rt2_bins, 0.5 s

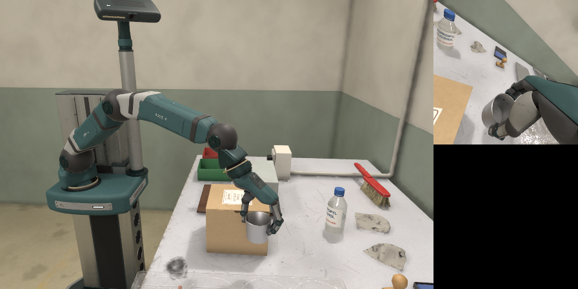R 372 647 156, -2 -5 -100, 45 89 -5, 56, tips 15 7 125, 21 78 125, 4 78 125. Camera 1028 596 582, -95 -8 -32, -9 100 0

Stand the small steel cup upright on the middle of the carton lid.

0 112 123 170 127 128 132 145 128 128 128 128 128 128 128 128 128
